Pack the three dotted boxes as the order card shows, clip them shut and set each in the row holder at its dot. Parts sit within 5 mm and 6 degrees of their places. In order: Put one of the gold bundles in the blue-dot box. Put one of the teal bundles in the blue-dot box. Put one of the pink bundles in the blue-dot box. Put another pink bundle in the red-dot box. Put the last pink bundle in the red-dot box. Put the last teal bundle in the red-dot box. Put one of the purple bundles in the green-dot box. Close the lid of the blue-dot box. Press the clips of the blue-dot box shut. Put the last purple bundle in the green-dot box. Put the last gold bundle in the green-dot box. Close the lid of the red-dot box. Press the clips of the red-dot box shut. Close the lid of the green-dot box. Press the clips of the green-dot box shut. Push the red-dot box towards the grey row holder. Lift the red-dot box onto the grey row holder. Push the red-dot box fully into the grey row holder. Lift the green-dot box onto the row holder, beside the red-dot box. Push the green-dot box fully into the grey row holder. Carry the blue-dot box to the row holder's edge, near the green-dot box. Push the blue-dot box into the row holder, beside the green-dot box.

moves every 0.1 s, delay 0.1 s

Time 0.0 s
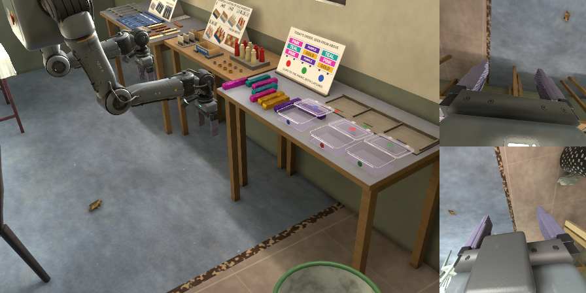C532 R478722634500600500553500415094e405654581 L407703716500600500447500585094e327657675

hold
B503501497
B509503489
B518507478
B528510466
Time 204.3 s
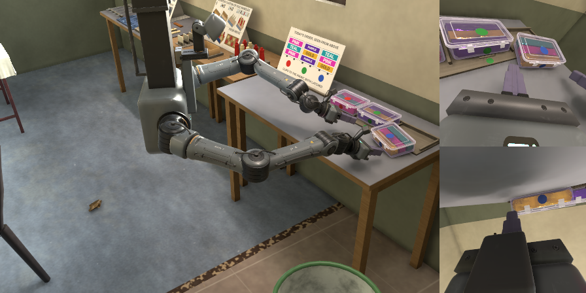C532 R647749620587543526473497596000e521719565 L635741672591539489494487401000e525691737

R494500530497503506540 L461483512502496508540
R496500519498502504540 L463485511501496507540
R497501508498501502529 L471489508501497506540
L482494504501498504532
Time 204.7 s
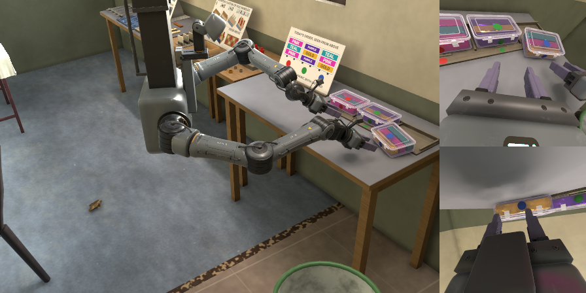C532 R644749632584551520478499597058e525716573 L618734678587549495500490401058e521683746

L492498502
L499498501500499501500e499495498
L501499500
hold
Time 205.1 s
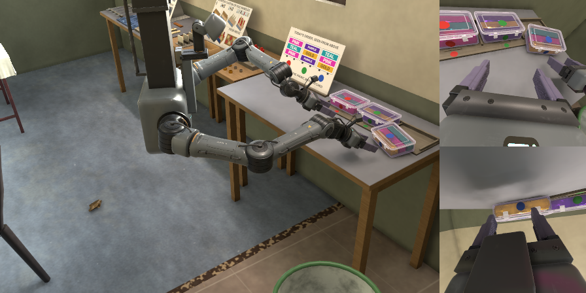C532 R644749633584552519478500598072e525716573 L613732679585552497502490400090e520680747

L499502500
hold
R500500499
R500500497500501500500 B500500502
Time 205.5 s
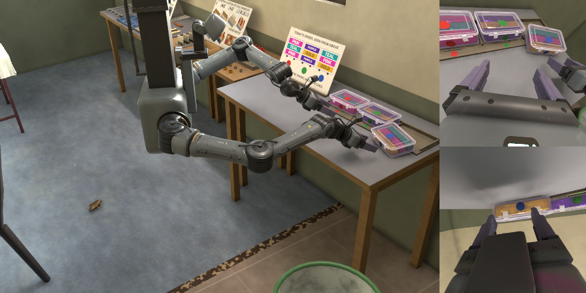C532 R644749633584552519478500598072e525716573 L613732679585552497502490400090e520680746

R500500493 B500500504
R499500491500501500500 B500500506
R499500488500502500500 B500500508
R498500486 B500500510
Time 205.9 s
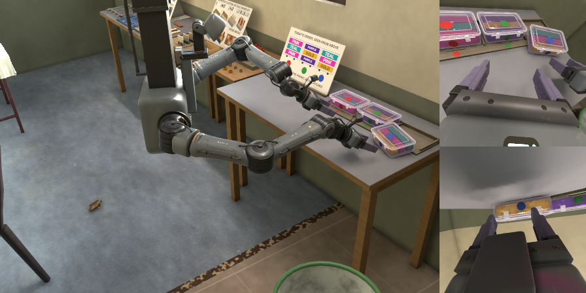C532 R644749632584552519478500598072e526716573 L612732681585552498503490401090e519680747

R498500483501502500500 B500500512
R498500480501503500500 B500500513
R498500478500503500500 B500500515
R497501475499503501500 B500500517
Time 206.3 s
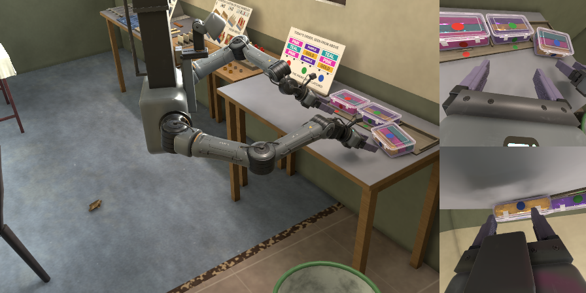C532 R644748632584551519478499598072e527716571 L612732687585552501507490401090e516680750

R496501474500504501500 B500500518
R497500472500504500500 B500500519
R496500470500504500500 B500500521
R496500468500504500500 B500500522
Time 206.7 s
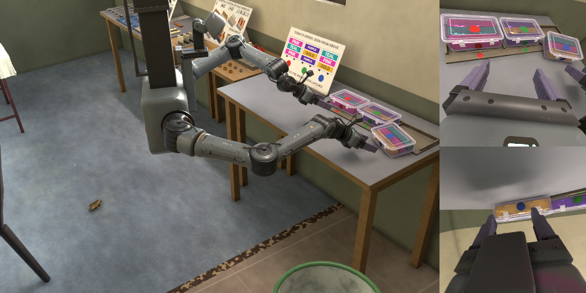C532 R644749632583552519478500598072e529717569 L610732697585552506512490401090e512680755

R496500468500505500500 B500500522
R496499467500505500500 B500500523
R496500466500504500500 B500500523
R496501465500505500500 B500500523
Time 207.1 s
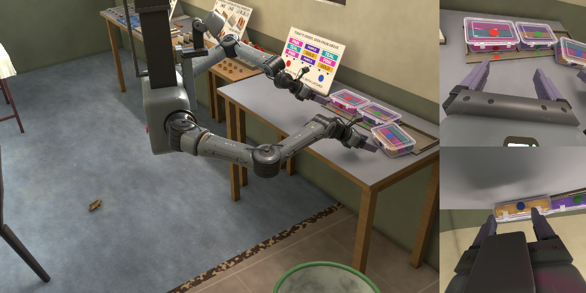C532 R644748633583552519478499598072e531717566 L608732709585552511519490402090e505680760

R496501465500505500500 B500500524
R496500466500504500500 B500500524
R496500467500504500500 B500500523
R496499467500505500500 B500500523
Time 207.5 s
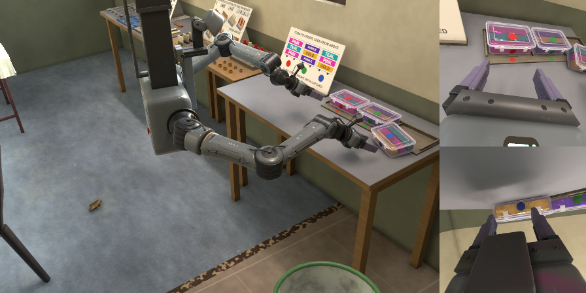C532 R644749633583552519478500598072e533717564 L604732721584552518526490404090e498680765

R496500468500505500500 B500500522
R496500469500504500500 B500500521
R496500470500504500500 B500500521
R497500472500504500500 B500500520
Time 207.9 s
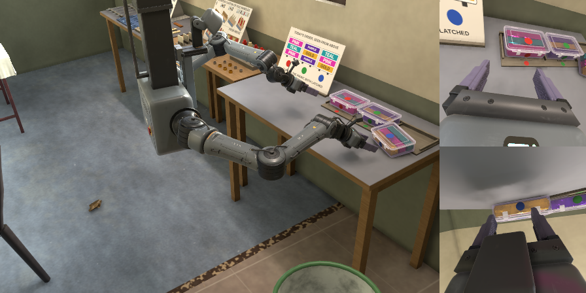C532 R644749633583552519478500598072e535717563 L599732733582552523533490406090e491680769

R498500474500504500500 B500500518
R497500476500503500500 B500500516
R497500478500503500500 B500500515
R498500480500503500500 B500500514
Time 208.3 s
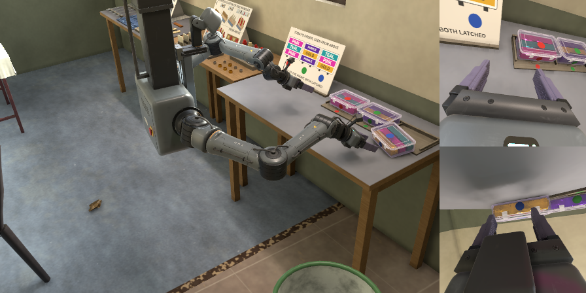C532 R644749633583552519478499598072e536716562 L595732742581552528538490408090e485680772

R498500484500502500500 B500500512
R499500486500502500500 B500500510
R499500489 B500500508
R499500492500501500500 B500500506
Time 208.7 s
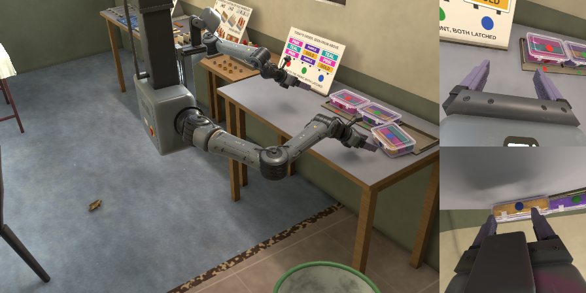C532 R644749634584551519478499598072e537716561 L592732748580552531541490409090e481680774

R499500495 B500500503
R500500497 B500500502
hold
hold
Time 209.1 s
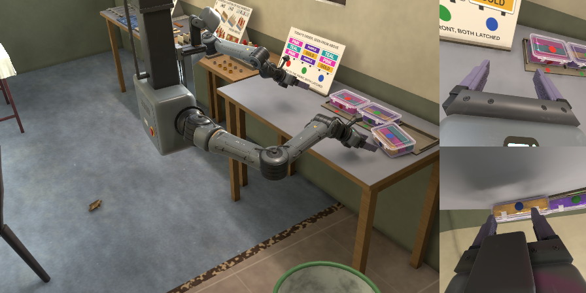C532 R644749634583551520477499597072e537715561 L591732750579552532543490410090e479680774

R506504501
R512508501
R516511502499500501500
R518512503
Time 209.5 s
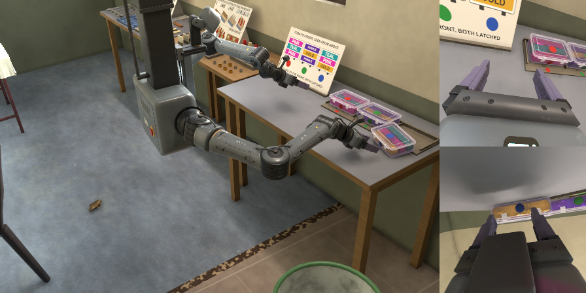C532 R647750634583552520477499597072e538716563 L591732750579552532543490410090e479680774

R516509503
R512505502
R510502502500499501500
R510501501500498500500
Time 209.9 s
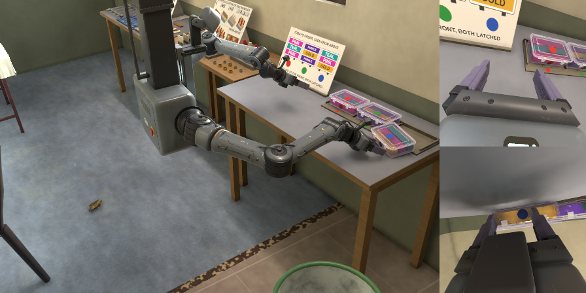C532 R654754635583553519477500597072e541718568 L591732750579552532543491410090e479680774

R509500500500496500500
R507500499500494500500
R507499497500493500500
R508500497500493500500
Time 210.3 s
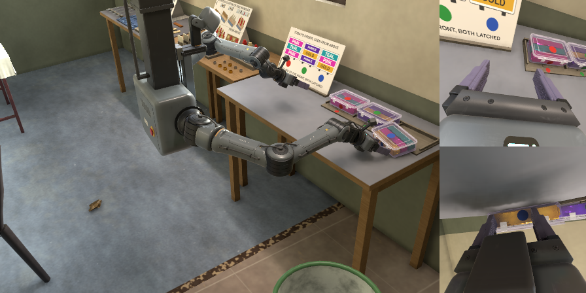C532 R657755635581553524472500596072e542718569 L591732750579552532543490410090e479680774

R508499498500493500500
R508499499500493500500
R510498499500493499500
R511498500500492499500
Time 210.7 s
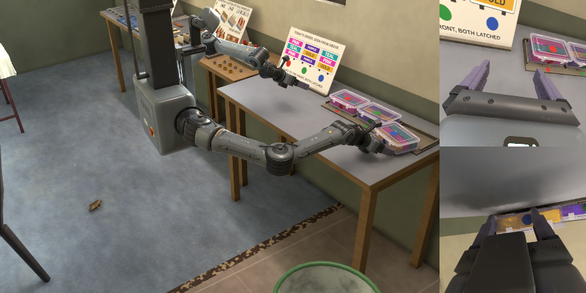C532 R660755633578554532462500592072e543717570 L591732750579552532543490410090e479680774

R514497502501492499500
R518495505501491499500
R521493507501491499500
R524491511501491498500
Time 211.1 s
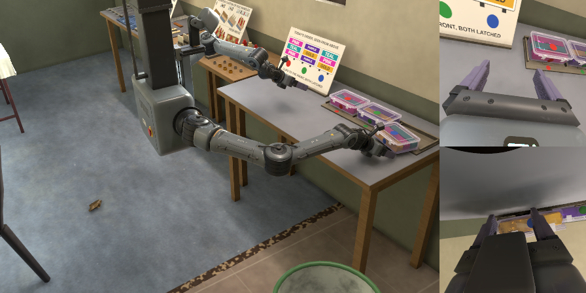C532 R660756630574555538454500589071e543717570 L589733749579553532543491410090e479680774

R527491515
R509496506500499500500 B500500500
R496501501500500501497
hold
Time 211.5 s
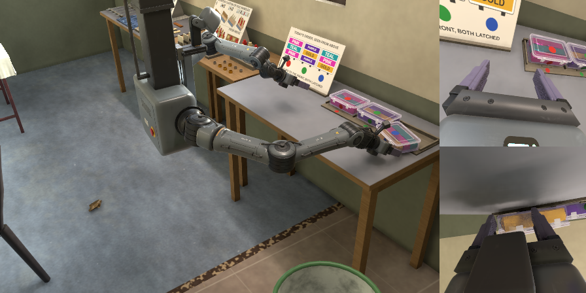C532 R665754630574554539453500588073e544716571 L592731750579552532543490410090e479680774

hold
hold
hold
R496497498
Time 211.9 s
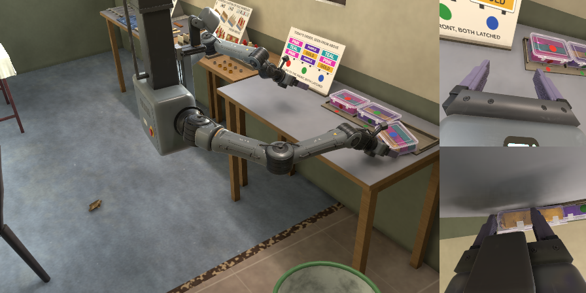C532 R662755630574555540452500588070e543717571 L591732750579552532543490410090e479680774

R489496493
R486493490499501500500
R486486490499502500460
R489473492500506501460
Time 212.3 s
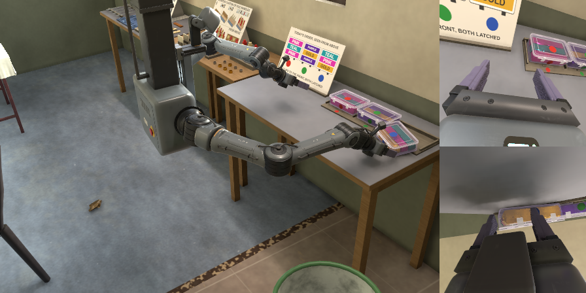C532 R659753628574555539453500588070e541716566 L591732750579552532543490410090e479680774

R493463496499509502460
R500464510499511502500
R508471524499512501500
R515484535499511501460
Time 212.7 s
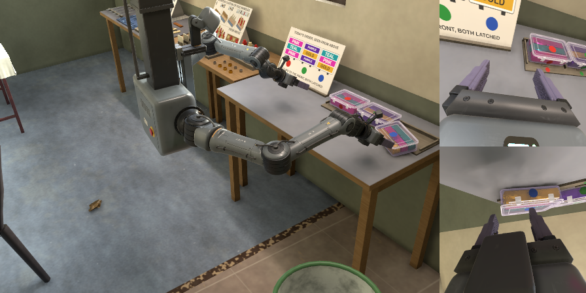C532 R656739627577556530464500593058e540711566 L591732750579552532543490410090e479680774

R519494540500510501460
R520499540500509500471
R518500537499508500500
R513500528499506500500
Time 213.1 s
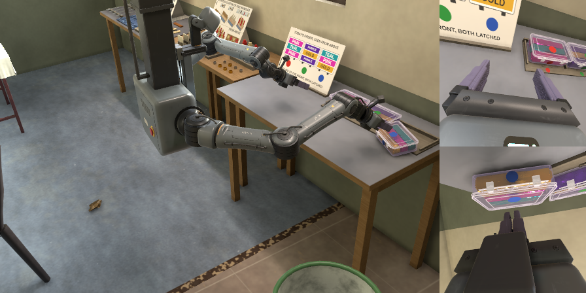C532 R664735643580557518478500598000e550709585 L591732750579552532543491410090e479680774

R508500518500504500500
R504501507
hold
hold
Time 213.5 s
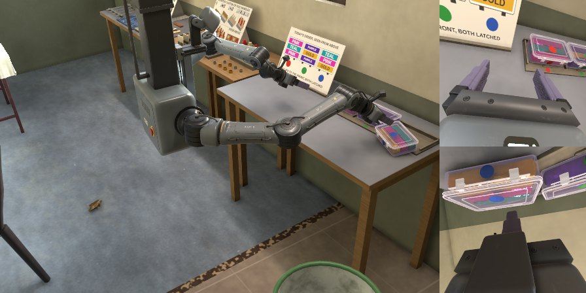C532 R669735651581558513484500599000e553707597 L591732750579552532543491410090e479680774

hold
R501500500
R501500497 B500500501
R500500493500501499500 B500500503
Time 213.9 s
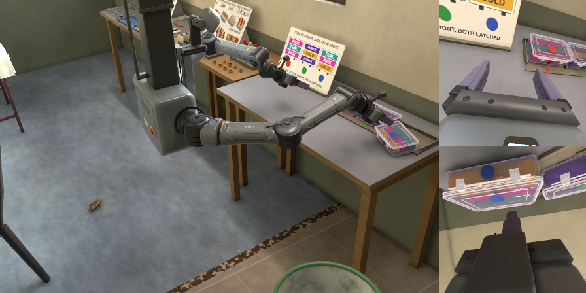C532 R669735651581557513484500599000e553707597 L591732750579552532543490410090e479680774

R499500489 B500500506
R499500486500502500500 B500500509
R500500482 B500500512
R500500479500503500500 B500500514
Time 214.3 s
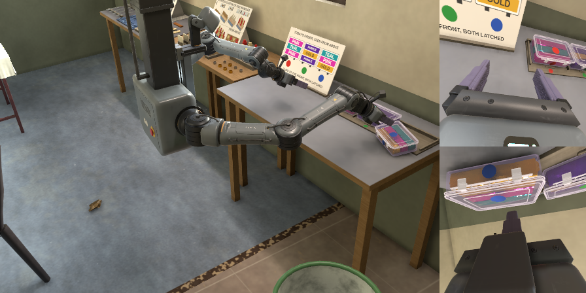C532 R669735650581557513484500599000e554708595 L589732753578552534544490411090e477680775

R499500474500504500500 B500500515
R499500472500503500500 B500500517
R499501468500503500500 B500500519
R499500467500504500500 B500500520
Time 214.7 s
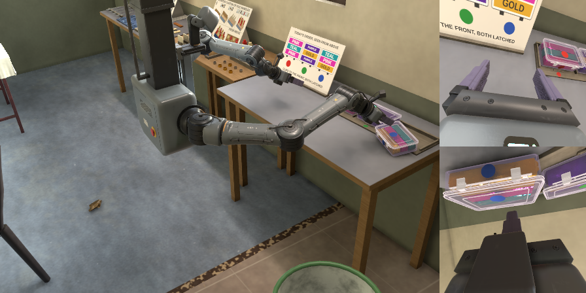C532 R669735651581557513484500599000e555708594 L585732761577552537549490413090e472680777

R499500466500505501500 B500500521
R499500464500505501500 B500500522
R499500463500504500500 B501500523
R498500462500504500500 B501500523
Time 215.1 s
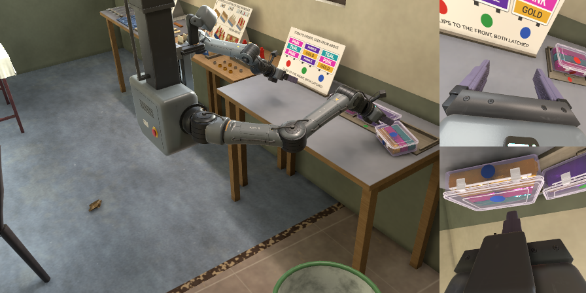C532 R669735651581557513484500599000e557709592 L578732771574552542554490417090e465680779

R499500463500505500500 B500500523
R499500464500505500500 B500500523
R498500464500504500500 B500500522
R499500465500504500500 B500500521
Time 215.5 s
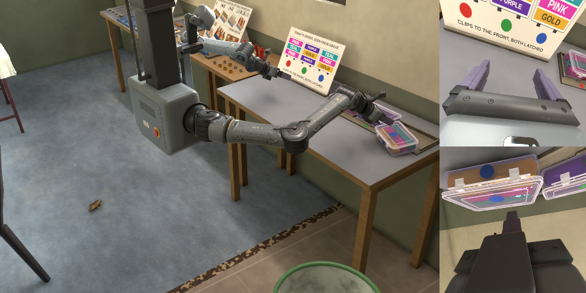C532 R669735651581557513484500599000e559709591 L570732781571552548560490421090e457680781

R500500468500504500500 B500500520
R499500471500504500500 B500500519
R499500473500503500500 B500500517
R500501476500503500500 B500500515
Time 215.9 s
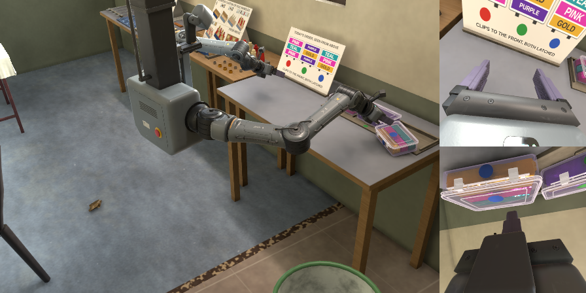C532 R669735651581557513484500599000e560709590 L563732789568552552565490424090e449680782

R500500479500503500500 B500500513
R500499483 B500500510
R500499487500501500500 B500500508
R500500492500501500500 B500500506
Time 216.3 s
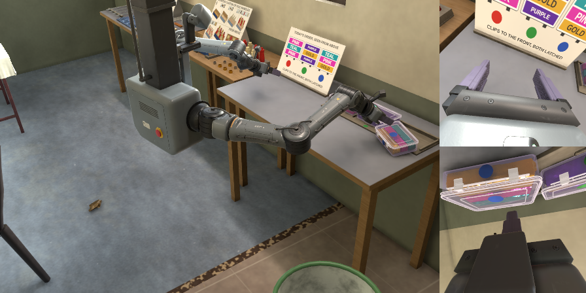C532 R669735651581557513484500599000e561709589 L558732793566552554568490427090e445680783

R500500495
hold
hold
hold
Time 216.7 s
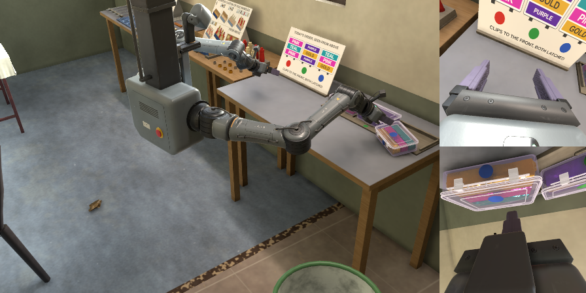C532 R669735651581557513484500599000e561709589 L557732794566552555568490427090e443680783

hold
hold
R505500503
R513500507500500501500
R524499514499500503500
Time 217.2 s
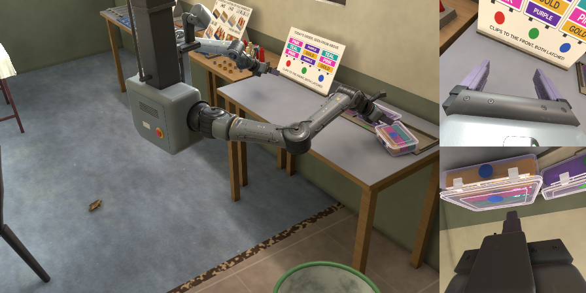C532 R670735652581557513484500599000e561709590 L557732794566552555568490427090e443680783

R532499519499501504500
R534500520500501504500
R530501517500500503500
R521504511499500502500
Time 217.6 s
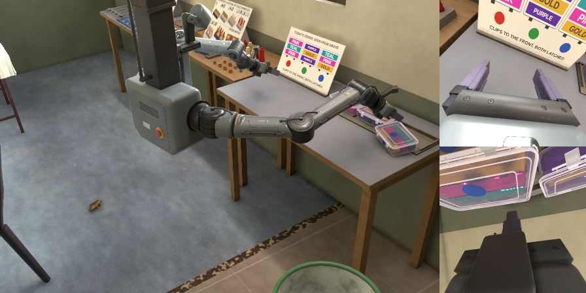C532 R682735658578562513484499599000e567707608 L557732794566552555568491428090e443680783

R512507506
R507511504
R504512502
R503512501
